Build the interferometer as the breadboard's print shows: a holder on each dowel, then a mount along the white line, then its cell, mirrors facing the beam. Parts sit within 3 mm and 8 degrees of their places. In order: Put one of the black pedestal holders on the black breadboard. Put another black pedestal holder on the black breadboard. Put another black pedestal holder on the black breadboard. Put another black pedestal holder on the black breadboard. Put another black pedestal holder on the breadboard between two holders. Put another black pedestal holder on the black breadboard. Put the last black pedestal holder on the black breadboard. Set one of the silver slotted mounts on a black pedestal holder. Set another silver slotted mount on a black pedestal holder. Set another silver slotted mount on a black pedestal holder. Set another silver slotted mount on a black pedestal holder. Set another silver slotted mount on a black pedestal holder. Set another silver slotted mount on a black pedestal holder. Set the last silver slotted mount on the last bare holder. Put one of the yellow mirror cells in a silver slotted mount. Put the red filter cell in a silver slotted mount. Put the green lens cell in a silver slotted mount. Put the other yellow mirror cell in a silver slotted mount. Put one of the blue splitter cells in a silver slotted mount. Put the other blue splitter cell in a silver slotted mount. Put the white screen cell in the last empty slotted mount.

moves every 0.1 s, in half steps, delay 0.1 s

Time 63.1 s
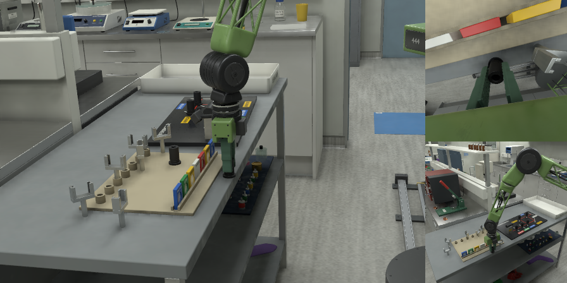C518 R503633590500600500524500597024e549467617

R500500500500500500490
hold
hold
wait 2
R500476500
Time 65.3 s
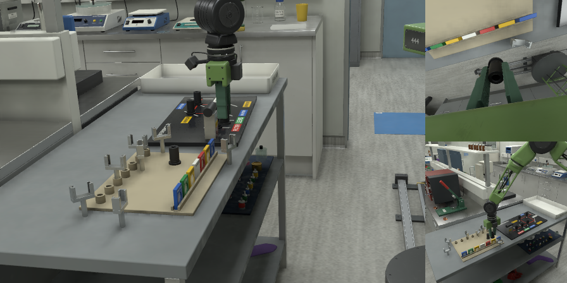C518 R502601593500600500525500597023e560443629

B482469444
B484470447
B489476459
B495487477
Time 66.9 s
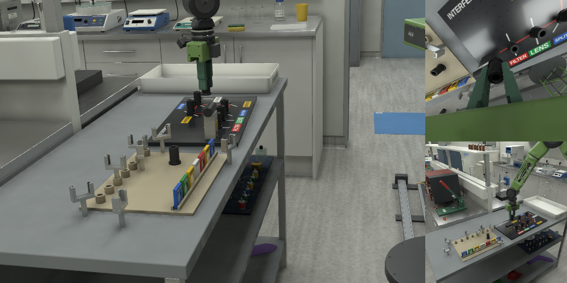C518 R491601668500600500544500590023e552440683

R524500610
R524500610502498498500
R524500608
R526500609500498500500
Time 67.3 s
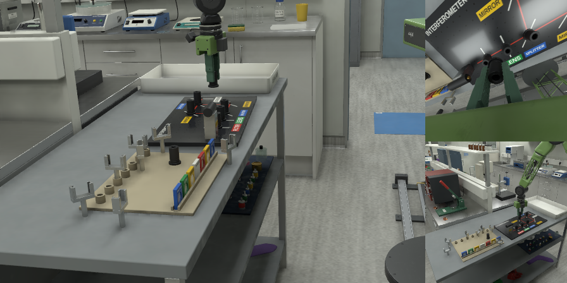C518 R497600691500600500543500590023e552436699

R524502610
R524506610
R524518606502498500500
R524528604
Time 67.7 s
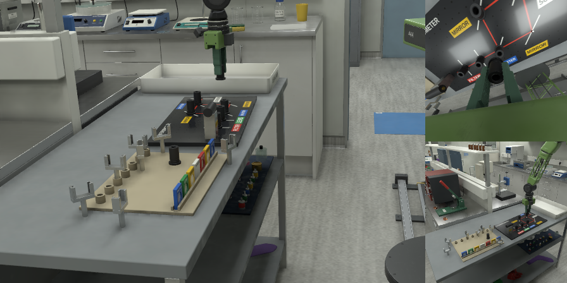C518 R503601715500600499543501590023e552433716

R522544596
R518558582
R513566557500498500500
R509566535
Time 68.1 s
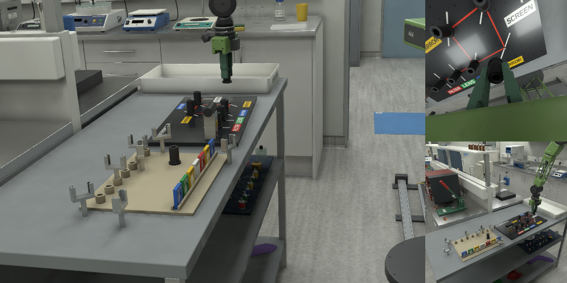C518 R508610736500600500542500591023e549439732

R505554518
R501538508
R500518502
R500506500
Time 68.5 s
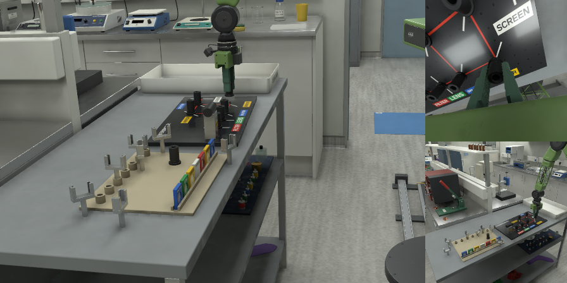C518 R509622741500600500541500591023e543448737

hold
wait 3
R500498498
hold
R500500498
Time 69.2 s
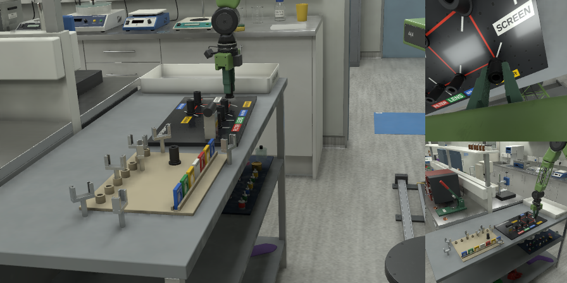C518 R509623741500600500541500591023e542449737

hold
hold
R502510500
R502520500500500498500
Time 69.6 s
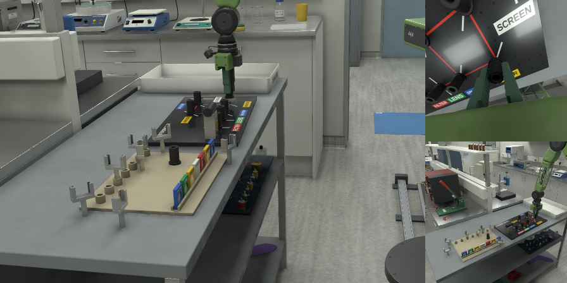C518 R509623741500600500541500591023e542449736

R500522500
R500518500
R500514500
R500512500
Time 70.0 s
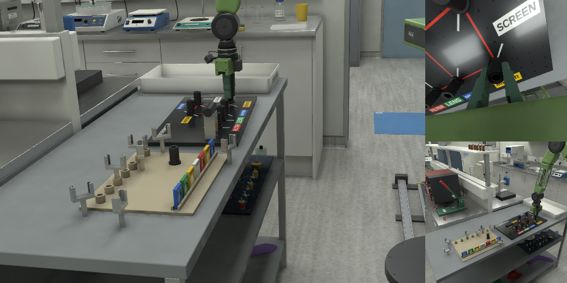C518 R509627741501600500541500591023e540453737

R500510500
hold
hold
R500500500500500500515
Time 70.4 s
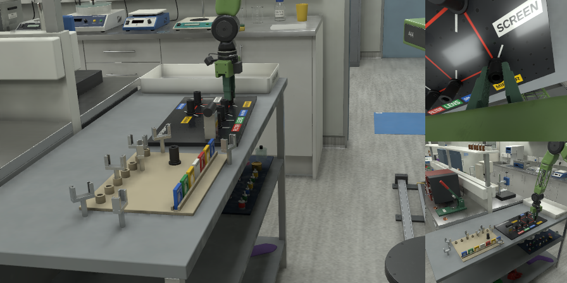C518 R509629741501600500541500591023e539454737

hold
hold
hold
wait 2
R500480500
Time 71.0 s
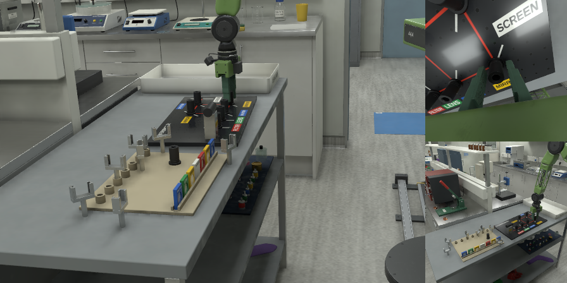C518 R509629741501600500541500591039e539454737

R500456498
R501434496
R498424488500502500506
R489422465500506500500
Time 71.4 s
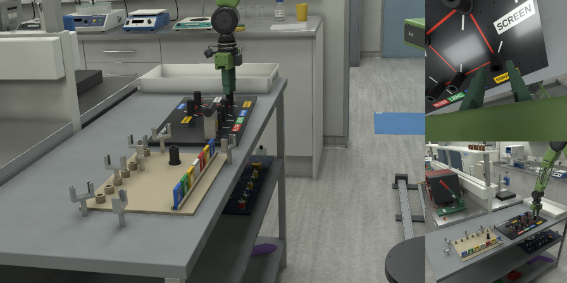C518 R509621740501600500541500591039e544447736

R481428438500508500500
R473454413500510500500
R471480399500514500500
R468494394500514500500
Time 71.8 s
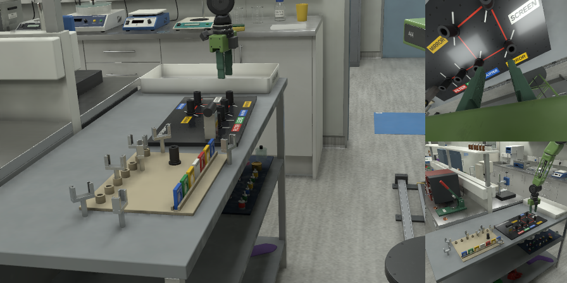C518 R505606728500600500546500589044e550436725

R468498394500514500500
R468500394500514500500
R468502394500514500500
R470502393500514500500
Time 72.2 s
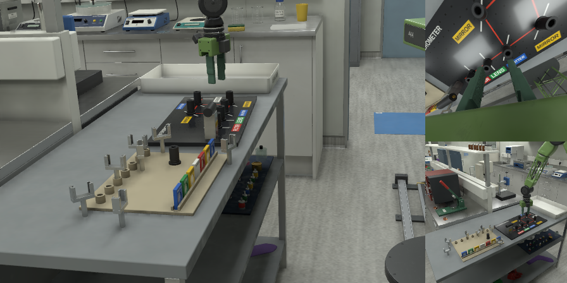C518 R498605705501600500556500583045e549438708

R468500394498514500500
R468500394498514500500
R468500394500514502500
R470500393500514502500
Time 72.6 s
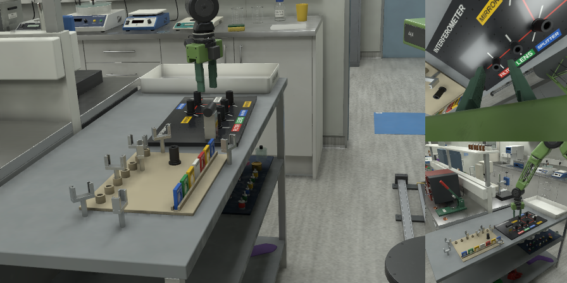C518 R491605681501600500564500576045e548442692

R470500393500514500500
R468500396498514500500
R468500396498514500500
R468502396500514500500
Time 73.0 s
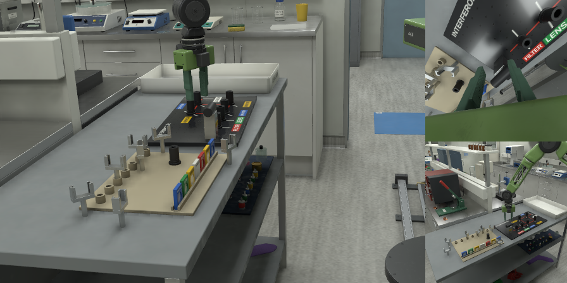C518 R484605658500600500572500569045e548448677

R468502394500514502500
R468500392500514502500
R468502394498514500500
R469512398498514500500
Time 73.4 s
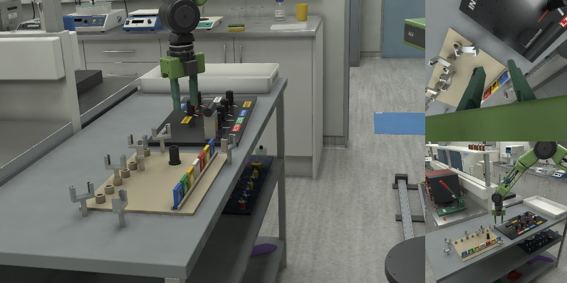C518 R476605635500600501579499561045e548456663

R472526407500512500500
R479540428500508502500
R487552453498506502500
R493548479
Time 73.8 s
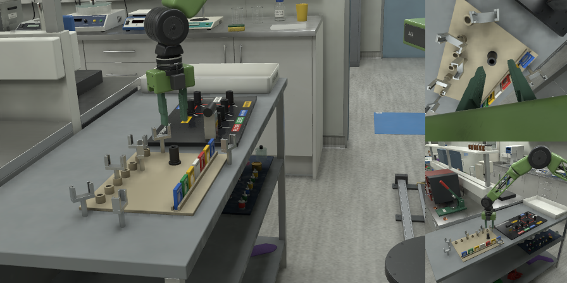C518 R470610615500600501584499554045e546468651

R497536492500502500500
R499520496
hold
hold
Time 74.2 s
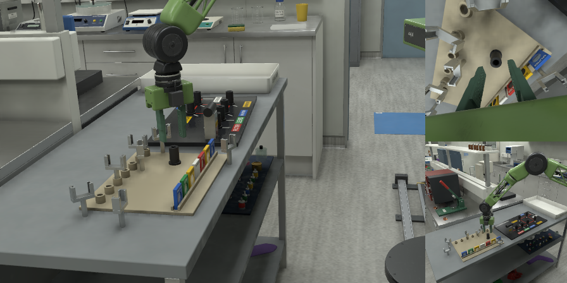C518 R469618612500600501586499552045e544475648

hold
R500518502
R499536504
R498548502
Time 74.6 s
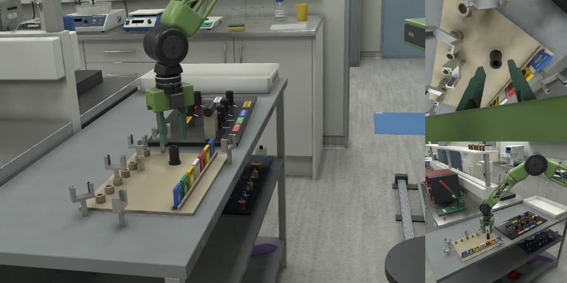C518 R469621612500600500586500552045e544476648

R500546500
R502536500
R500528500
R500514500
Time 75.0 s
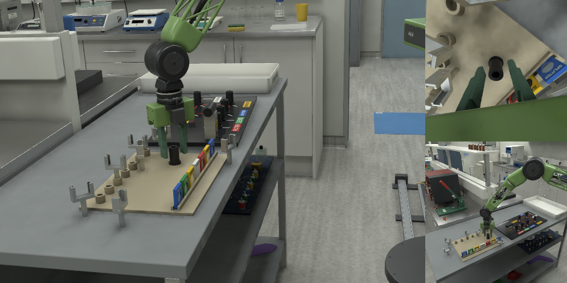C518 R469629612500600500586500552045e541482647

hold
R500498500
R500500500500500500471
hold
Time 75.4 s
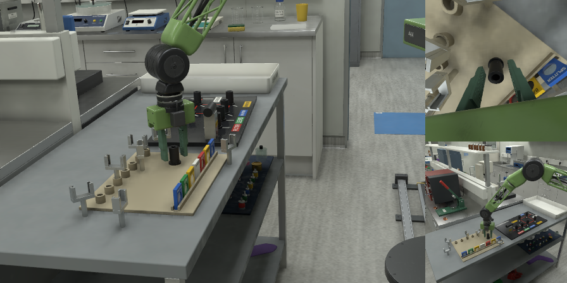C518 R469631612500600500586500552044e541484647

hold
hold
hold
hold
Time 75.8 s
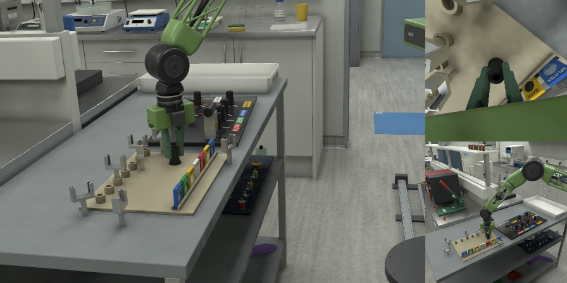C518 R469631612500600500586500552024e541484647

hold
hold
R501478504
R500458510500502500500
R502444530
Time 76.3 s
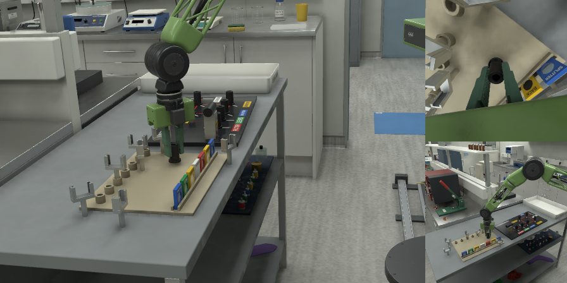C518 R469628612500600500586500552024e541482647

R506446556500504500500
R506454584
R509468602500504500500
R510486610500506498500
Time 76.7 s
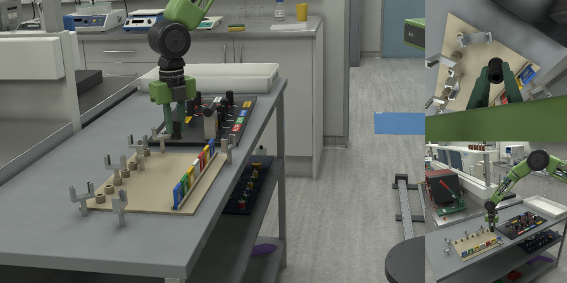C518 R471617627500600500587500550024e543470655

R511492612
R511498614500504500500
R511500612502504500500
R511500612502504500500
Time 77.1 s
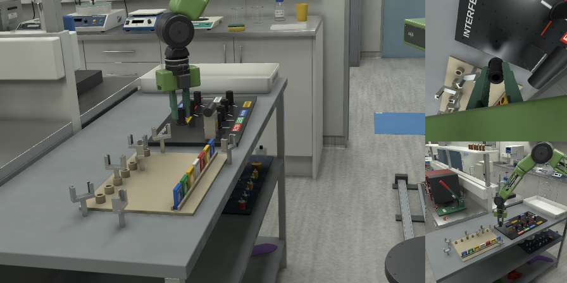C518 R473616651500600500589500546024e541462670

R511500612500506500500
R511498614500506500500
R511498614
R511500612502504500500
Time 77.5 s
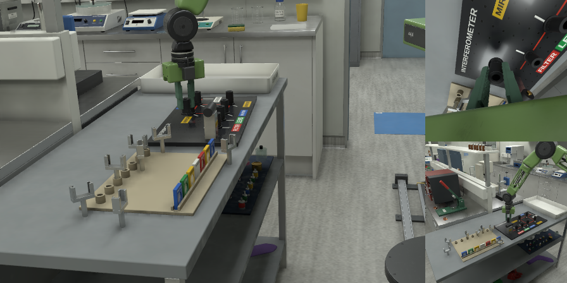C518 R476616676500600500590500543024e540457686

R511500612
R511500612500504500500
R511500614500506500500
R511500612
